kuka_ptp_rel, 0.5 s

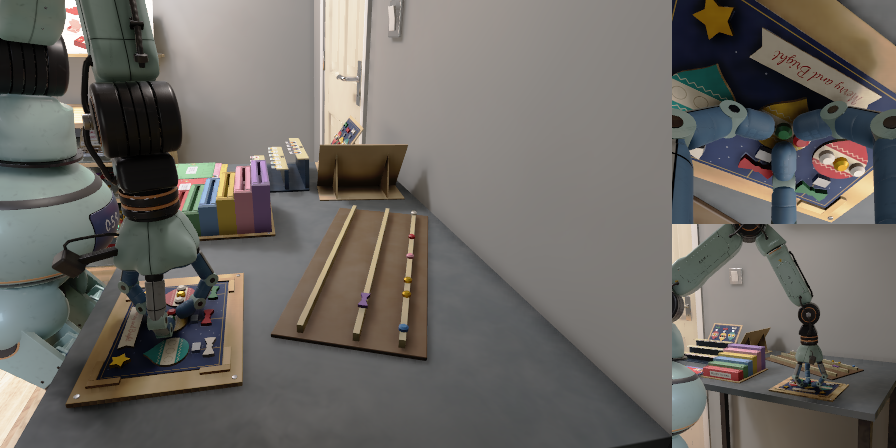R joints 55 37 111 15 28 -159, 233 -387 10, 0 0 -100, -1 100 0, 16, tips 0 -16 132, 13 8 132, -14 8 132. Torso joints 257. Base. Camera 349 -848 336, 18 90 -40, 98 -19 2

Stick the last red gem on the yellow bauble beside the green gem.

PTP_REL {A1 0.14, A2 -2.51, A3 0.29, A4 -1.02, A5 2.16, A6 1.02}
GRIP(20.4)
SET_thumb({thumb_x 0.0, thumb_y 1.0, thumb_z -0.1})
SET_middle({middle_x 1.3, middle_y 0.5, middle_z -0.4})
